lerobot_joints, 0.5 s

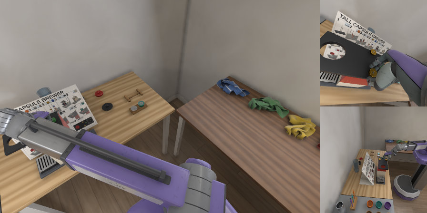R joints -39 99 123 -30 -77 56, 624 359 304, -2 0 -100, 96 -27 -2, 27, tips 14 27 122, 24 69 124, 6 71 123, -8 28 65, -17 31 57. Torso joints 717. Base. Camera 21 130 894, 55 -36 -75, -55 -84 0
{"j1.pos": -38.7, "j2.pos": 98.6, "j3.pos": 123.3, "j4.pos": -29.5, "j5.pos": -77.5, "j6.pos": 55.6, "grip.pos": 29, "thumb_x.pos": 14.3, "thumb_y.pos": 27.1, "thumb_z.pos": 121.6, "index_x.pos": 24.2, "index_y.pos": 68.5, "index_z.pos": 123.6, "middle_x.pos": 5.6, "middle_y.pos": 70.5, "middle_z.pos": 123.1, "ring_x.pos": -7.8, "ring_y.pos": 28.2, "ring_z.pos": 65.5, "little_x.pos": -16.9, "little_y.pos": 31.0, "little_z.pos": 56.9, "t1.pos": 716.9, "forward.pos": 0.0, "left.pos": 0.0, "turn_left.pos": 0.0}

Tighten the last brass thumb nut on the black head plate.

{"j1.pos": -28.4, "j2.pos": 98.9, "j3.pos": 95.9, "j4.pos": 8.8, "j5.pos": -63.0, "j6.pos": -14.4, "grip.pos": 30, "thumb_x.pos": 14.5, "thumb_y.pos": 26.2, "thumb_z.pos": 121.5, "index_x.pos": 24.2, "index_y.pos": 69.8, "index_z.pos": 123.5, "middle_x.pos": 6.6, "middle_y.pos": 68.8, "middle_z.pos": 123.1, "ring_x.pos": -8.8, "ring_y.pos": 30.0, "ring_z.pos": 73.7, "little_x.pos": -17.1, "little_y.pos": 31.6, "little_z.pos": 65.9, "t1.pos": 716.9, "forward.pos": 0.0, "left.pos": -0.1, "turn_left.pos": 0.0}
